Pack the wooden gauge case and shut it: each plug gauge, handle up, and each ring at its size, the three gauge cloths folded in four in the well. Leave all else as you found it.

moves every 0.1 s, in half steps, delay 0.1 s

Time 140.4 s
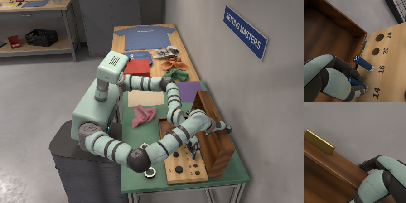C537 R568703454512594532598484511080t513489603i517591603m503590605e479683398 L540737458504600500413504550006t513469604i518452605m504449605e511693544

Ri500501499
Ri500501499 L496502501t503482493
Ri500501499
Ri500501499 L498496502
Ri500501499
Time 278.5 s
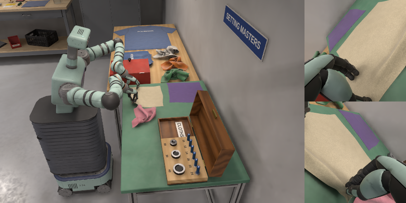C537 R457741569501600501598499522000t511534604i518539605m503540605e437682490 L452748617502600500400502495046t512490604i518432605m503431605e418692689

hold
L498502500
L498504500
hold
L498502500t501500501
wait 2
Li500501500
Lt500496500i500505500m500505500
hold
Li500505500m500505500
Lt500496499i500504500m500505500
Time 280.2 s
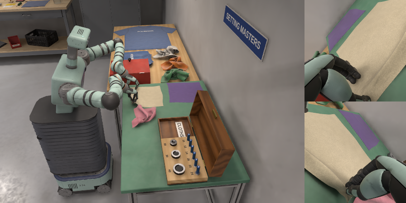C537 R457741569501600501598499522000t511534604i518539605m503540605e437682490 L452748617501600500400501495032t512486604i518442605m503442605e419692689

Lt500495500i500504500m500505500
Lt500495500i500504500m500505500
Lt500495500i500504500m500505500
Lt501495500i500504500m500505500
Lt501494500i500504500m500505500
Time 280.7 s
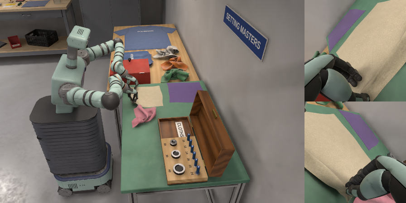C537 R457741569501600501598499522000t511534604i518539605m503540605e437682490 L452748617501600500400501495021t512482604i518447605m503449605e419692689

Lt501494500i500504500m500505500
Lt500494500i500504500m500506500
Lt500494500i500504500m500506500
Lt500494500i500505500m500506500
Lt500494500i500505500m500506500
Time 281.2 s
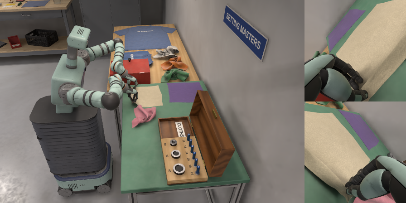C537 R457741569501600501598499522000t511534604i518539605m503540605e437682490 L452748617502600500400502495008t512476605i518453605m503457606e419692689

Lt501494500i500505500
Lt500493500i500505500
Lt500497499i500505498
Lt500493498i499503499m501503499
Lt501489497i499505499m501504498
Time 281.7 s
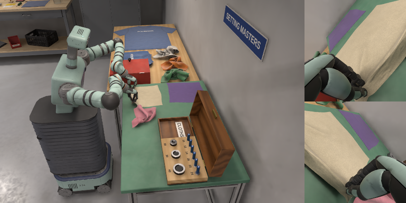C537 R456740569501600501598499522000t511534604i518539605m503540605e437682490 L452748617502600500400502495000t513473605i518459605m503461606e419692689

L498502500t501485496i499506498m501505498
hold
hold
Li499506497m500504497
hold
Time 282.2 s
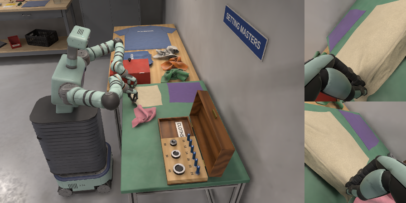C537 R457741569501600501598499522000t511534604i518539605m503540605e437682490 L452748617502600500400502495000t514471605i518460605m503462606e418692689

hold
hold
hold
hold
hold
hold
hold
hold
L500504500
hold
L498502500
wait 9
L500496500t500485495i499508497m501505498
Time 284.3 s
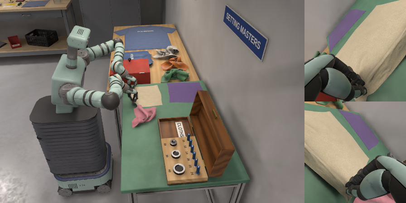C537 R457740569501600501598499522000t511534604i518539605m503540605e437682490 L452748617502600500400502495000t514470605i518459605m503461605e418692689

L502490502t501484494i499509496m501505497
L504482501
L504474499
L504472499
L502474500
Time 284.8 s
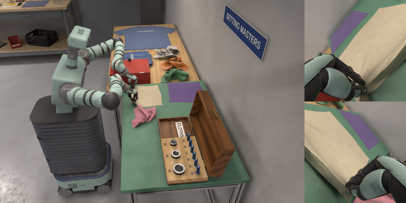C537 R457740569501600501598499522000t511534604i518539605m503540605e437682490 L453743617502600500400502495000t514470605i519459605m503464604e418689689

L502478500
L502482500
hold
hold
hold
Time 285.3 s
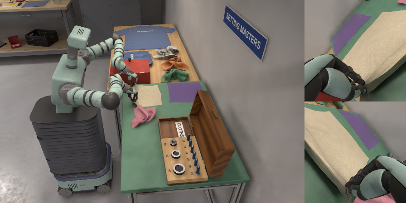C537 R457741569501600501598499522000t511534604i518539605m503540605e437682490 L454740617502600500400502495000t514470605i519459605m503464604e418687689

R500496500 L500496500
R504492499500502502500 L502492502500498502500
R508488500 L507490503501498504500
R515484501499500504500 L511486504499500504500
R519480502497500507500 L515482505499500506500
R523476503497502507500 L518480506500498508500
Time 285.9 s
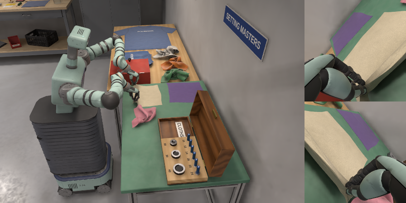C537 R460738569498600500598502521000t511534604i518540605m503540605e437680490 L457737618498600500400498494000t514470605i519459605m503464604e417685689

R527474502499502506500 L520478508500498508500
R527476502499502506500 L520480508500500508500
R527476502497502507500 L522484505500500508500
R527478502497502507500 L522486505498498509500
R527482502499502506500 L522488505498498509500
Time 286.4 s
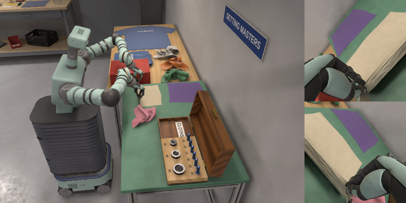C537 R468732569490600498598510519000t511534604i518540605m503540605e437678492 L463733620489599499401489493000t514470605i519459605m503464604e417683689

R529486502500502508500 L524490507500498508500
R529490502498502509500 L524494507500498508500
R529496502498502509500 L524498505500500508500
R531500501498502509500 L524500505500500510500
R531504503498502509500 L524504507500498510500
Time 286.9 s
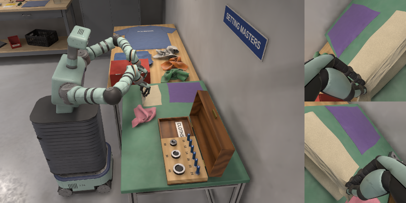C537 R476730570482598497597518517000t511535604i518540605m503541605e439678495 L469732621481598499402481492000t514470605i519459605m503464604e419684687

R529508502498502511500 L524508507500498508500
R529512502498500511500 L524512505500498508500
R529516502498500509500 L524514505498500511500
R527520502498502509500 L524514505500500510500
R527522500498502509500 L522514505500500508500
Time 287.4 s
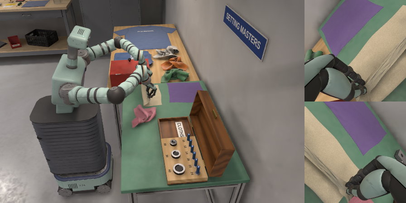C537 R485734572471596495594529515000t511535604i518540605m503541605e443682502 L477736622469595497405469491000t514470605i519459605m503464604e423687682

R527522500498502509500 L522516505499500506500
R525522501498502509500 L520518506499500506500
R521522501499502506500 L517518504499500506500
R518520500499502504500 L513518503501500506500
R514516499499500504500 L511514502501500504500
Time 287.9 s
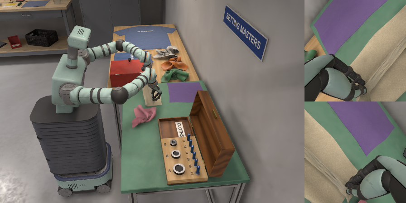C537 R492741573463593495592537513000t511535604i518540605m503541605e446687508 L483741623463593497408462491000t514470605i519459605m503464604e426691678

R510512498499500504500 L507508503500500502500
L503504503500500502500
R498500498
hold
R497498497
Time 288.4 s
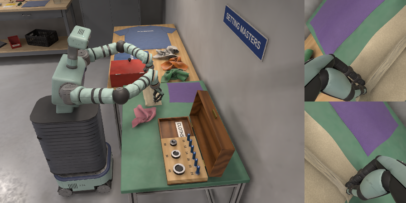C537 R493743573461592495591539513000t511535604i518540605m503541605e446689510 L484742623461592496408461491000t514470605i519459605m503464604e427692676

Rt505528485m501490494 Li498509496
Rt504516492i499493496m500500498 Lt500493497i499501499m500494501
Rt502491500i500515502m500514501 Lt499509500i500484502m499480503
Rt502473501i501529501m500529501 Lt499520500i500475500m499470502
Rt502468501i500532500m501527500 Lt499522501i500479501m500478501
Ri499522499m501517499 Li499484499m501488499
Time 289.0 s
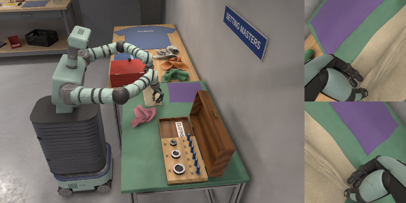C537 R493743572461592495591539513035t513516605i519563606m503564607e446689510 L484743623461592496408461491032t513483605i518439606m502439606e427692677

Rt500489499m500509499 Lm501493499
Lm501495499
hold
Lt500501500
hold
hold
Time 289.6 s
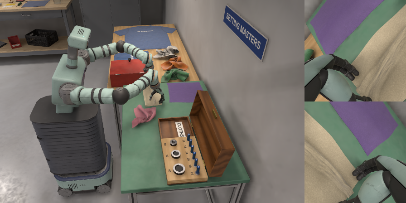C537 R493743572461592495591539513055t513505604i517573605m503573606e446689510 L484743623461592496408461491046t513490605i518431605m503432605e427692677

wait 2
R498496500
R498488500500496498500 L498490500500500498500
R500478500501494496500 L500482500501502496500
R498470500500492492500 L500476502501502496500
R498466500502488491500 L503472503501502494500
R497464503504486489500 L503466505500502490500
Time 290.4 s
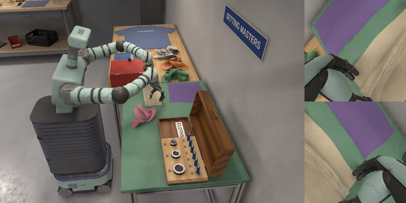C537 R494737573466594493592534520055t513505604i517573605m503573606e445686508 L485738624464593497407464492046t513490605i518431605m503432605e426690677

R495466505503484487500 L504464507501502487500
R495468505503482487500 L502464510501502487500
R495470507504482489500 L502466510501502485500
R495472505504484489500 L502468510501500485500
R493474506504486491500 L502470510501500487500
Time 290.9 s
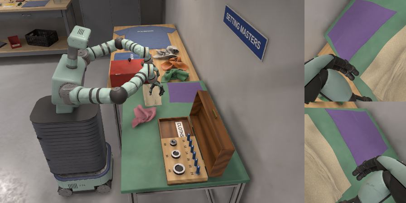C537 R493730574479597492591523535055t513505604i517573605m503573606e444685504 L487730627477597499403477493046t513490605i518431605m503432605e423686681

R495478503504488491500 L502476508500502490500
R497484503503492493500 L501482504500502492500
L498490502
hold
hold
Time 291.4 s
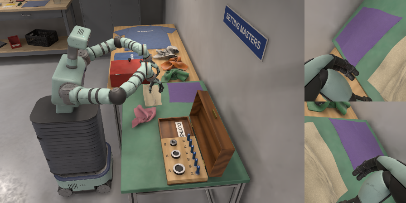C537 R493727575484598492589518541055t513505604i517573605m503573606e444684503 L488726628483598499402483494046t513490605i518431605m503432605e422685683

hold
R491500498502500498500t500507500i500494500m500494500 L493500495500500498500t500495500i500506500m500505500
R487506497501502496500t500513500i500489500m500489500 L488504491501502496500i500510500
R483510496503504495500t500513500i500488500m500488500 L482510484501502494500t500495500i500505500m500505500
R478514495503506493500t500501500i500499500m500499499 L479514480498504492500t500495500i500506500m500505500
R474516496502506491500t500505499i500497499m500498499 L477514479498504492500t500496500i500503500m500505500
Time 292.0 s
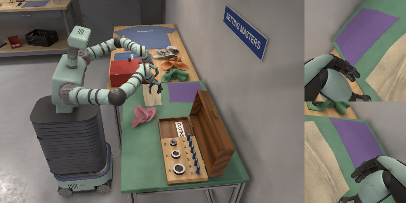C537 R491729574487599494591514540034t513516604i517563605m503563606e442685499 L485729625486599500401486495035t513486605i518439606m503437605e421687684

R472518496504506491500t500502500i500496500m500496500 L474516477500504492500t500496500
R474520494504506491500i500495500m500495500 L474518477500506492500t500498500i500502500m500501500
R474520494504506491500t500500501i500499500m500499500 L474520477500506490500t500494499i500504499m500501500
R474520494504506491500t500504500i500498500m500499500 L474520477500504490500t500499500i500501500
R474522496504506491500t500501500i500499500m500499500 L474520477500504492500t500499500i500499500
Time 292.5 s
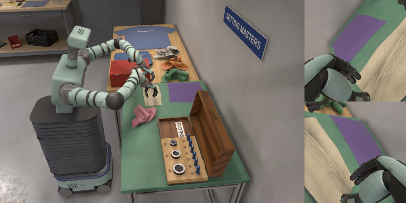C537 R484735573496600498594504534030t513518605i517560605m503560605e440688494 L479734619496600500400496500025t513480604i517443605m503441605e421690685

R477522497502508491500t500503499i500498500 L477520479500504492500
R481524496503506493500t500507498i500495499m500497499 L479522480500504490500
R481524498503504495500t499500500i501500500m500499500 L480524484498504492500
R483524498501502496500t500499500i500501500 L482526486499502496500
R487522499t500497501 L486526491501502496500
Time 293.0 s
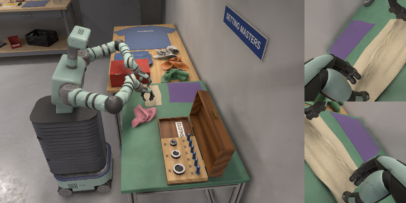C537 R479743572503600501596496529022t513523604i518557605m503558605e440692491 L474741614503600500400503504026t513480605i518442605m504441605e422694685

R491522498 L490524494
R494518499 L493520495
R496512501502500498500 L495516497
R496506501
hold
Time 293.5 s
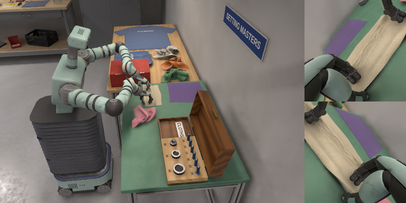C537 R478748572505600502595495529025t512520604i517558605m503558605e440694491 L472748612505600500400505505026t513480605i518442605m504441605e423698684

hold
Rt501499500
hold
Rt501498500 L498498500
Rt501498501 L498500500
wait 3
R498500500
Rt501497500 L498502500
L498502500500500498500
R498498500
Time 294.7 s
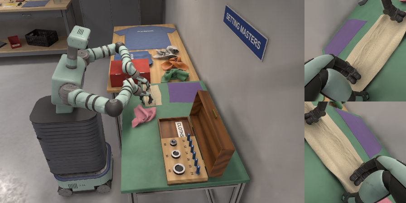C537 R478748572505600502595495529025t512521604i517558605m503558605e440695491 L472748612505600500400505505025t513480604i518442605m504441605e422698684

Rt501497501 Lt500501500
hold
Rt501498501
L498500500
hold
R498500500498500502500 L500500502501500504500
R500500500498500509500 L500502502500500510500
R500500500498500509500 L500500500500500510500
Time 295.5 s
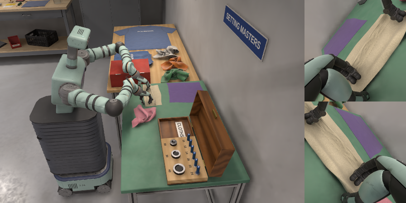C537 R478748572503600501596497529026t513520605i517558605m503558605e440694491 L472748612503600500400503505026t513480604i518442605m504441605e423698684

Rt500498500 L498500500
R498500500 L498502500
Rm500501500
hold
Rt499500500
hold
Ri501500501m500501501
Rt499501500
Li501499500
Lm500499501
Rt500506500i500493500m500495500 Lt500495500i500504500m500504500
hold
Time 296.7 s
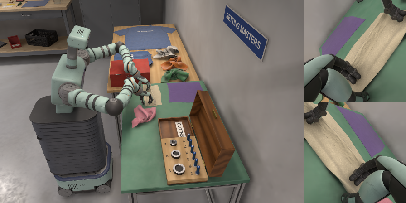C537 R478748572501600500596499529026t512520605i518558606m504559605e440694492 L473748612500600500400500505026t513480604i518442605m504442605e423697684

Rt500506500i500493500m500495500 Li500504500m500505500
Rt500506500i500492500m500495500 Lt500496500i500504500m500505500
Rt500506500i500493500m500495500 Lt500496500i500504500
Rt500506500i500492499m500495500 Li500504500m500505500
Rt500506500i500491499m500495500 Lt500496500i500504500m500505500
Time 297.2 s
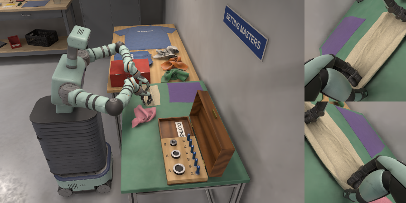C537 R478748572501600501596499529008t513528605i518548606m504550605e440694492 L473748612500600500400500505012t513473604i518448605m504449605e423697684

R498500498t500507499i500492498m500495500 Lt499496500i500504500m500505500
Rt500507499i500493498m500495500 Lt499495500i500504500m500505500
R498500500498500500500t500507499m500495499 Lt499495500i500504500m500505500
Rt500502500m500494500 Lt500494500i500505500m500505500
Rt500502499m500495500 Lt500493499i500505500m500505500
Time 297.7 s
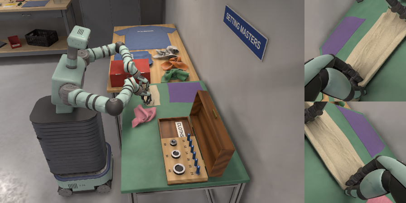C537 R478748572500600500596500529000t513532606i519542605m504544605e440694492 L473748612499600500400499505005t513471605i518453605m504454605e423697684

Ri499500500m500495500 Lt500492500i500506500m500505500
Rt500508498i499498499m500499499 Lt500492499i500506499m500506500
Rt501513496i499496498m500499498 L496502501t500497499i500507498m500501499
Rt501516495i499493497m500498498 Lt500490497i499506498m500504498
L498502500t501483495i498509496m500507497
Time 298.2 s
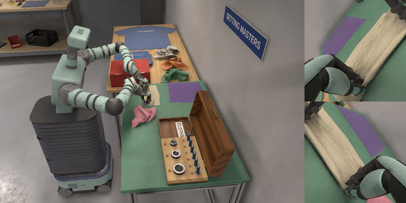C537 R478748572500600500596500529000t513533605i518543605m503542605e440694492 L472748612499600500400499505000t513469606i519457606m503457606e423697684

Lt501481495i498510496
R500500498 L498502500
hold
Lt501482494
L498504500
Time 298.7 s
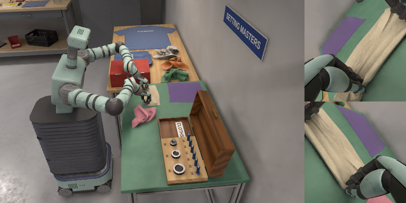C537 R478748572500600500596500530000t513533605i519543605m503542605e440694492 L472748612499600500400499505000t513467606i518456606m503460606e423697683

hold
hold
R500502500
L498502500
hold
R500500498
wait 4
R502492500t501517494i498491497m501496498 L500494502t501479493i499513495m501506497
R504482501 L502486502
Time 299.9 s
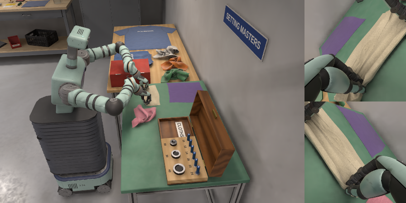C537 R478747572500600500596500529000t513534605i518543606m503542605e440693492 L473747612499600500400499505000t513467606i518456606m503460606e423697683

R506472501i498490496 L504474501i498514494
R506464501t502517494m500495498 L507464503t502479493m501505498
R511460502i499490496 L511460502
R515458503 L513458501i494511495
R517460502 L515458503
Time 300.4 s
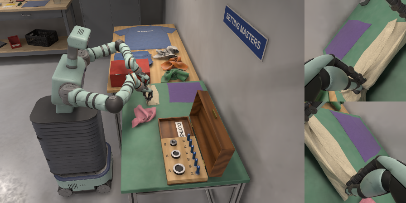C537 R481738572500600500596500529000t512534605i517543606m503542605e440689493 L476739613499600500400499505000t511461605i523459605m502463605e423692683

R517458502t502517493 L517460502
R517458502 L519458502
R517460502 L519460504
R519460502 L519460504
R521460503 L521460503
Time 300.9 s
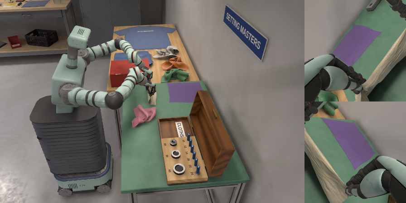C537 R487728573500600500596500529000t512534605i517543606m503542605e440684495 L482728614499600500400499505000t511461605i522459605m502463605e423687681

R521462503 L521460503
R521462503 L521462501
R523462503 L521462501
R523462503 L521462503
R519464502 L519464504
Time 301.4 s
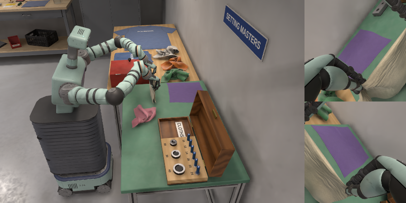C537 R493719574500600500596500529000t512534605i517543606m503542605e441681498 L488719614499600500400499505000t511461605i522459605m502463605e424684679

R517468502 L517468502
R513472503 L513474501
R509480502 L509480502
R504488499 L504488501
hold
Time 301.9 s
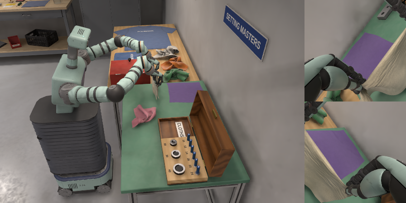C537 R498712574500600500596500529000t512534605i517543606m503542605e442678501 L492712615499600500400499505000t511461605i522459605m502463605e425681676

hold
R496498501
hold
hold
hold
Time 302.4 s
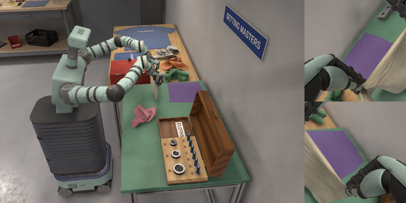C537 R498712574500600500596500529000t512534605i517543606m503542605e442678501 L492712615499600500400499505000t511461605i522459605m502463605e425681676

hold
R494502499 L492502500500500498500
R487508499502500498500 L488506501
R482512500 L482512500500500498500
R479516499502500498500 L477516499499500496500
R475518499501500496500 L475520499499500496500
